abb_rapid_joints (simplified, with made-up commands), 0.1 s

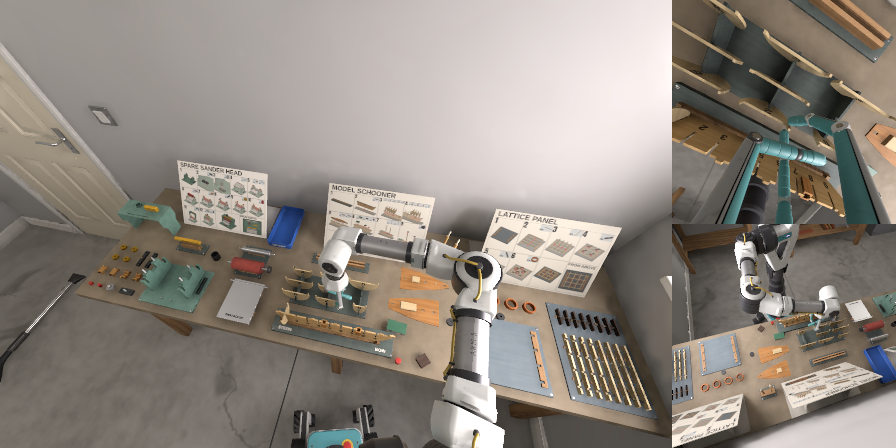R joints 102 28 -106 94 -84 78 -10, 514 -31 81, 0 -1 -100, -27 -96 1, 40, tips 0 53 154, 12 7 199, -11 7 199. Torso joints 315. Camera 109 -10 1034, 62 -4 -78, -6 -100 0
MoveAbsJ [102.4,27.9,-106.3,94.3,-83.6,77.7,-9.6], v10, fine, tool0;
g_MoveTo 40.4;
Set_thumb [0.0,53.2,154.2];
Set_index [11.7,6.5,199.1];
Set_middle [-11.3,6.7,199.4];
Set_torso [315.2];

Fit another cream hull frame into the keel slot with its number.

MoveAbsJ [101.3,27.8,-106.8,94.2,-84.7,76.7,-9.4], v100, fine, tool0;
g_MoveTo 39.7;
Set_thumb [0.0,52.9,154.2];
Set_index [11.7,6.4,199.1];
Set_middle [-11.1,6.8,199.4];
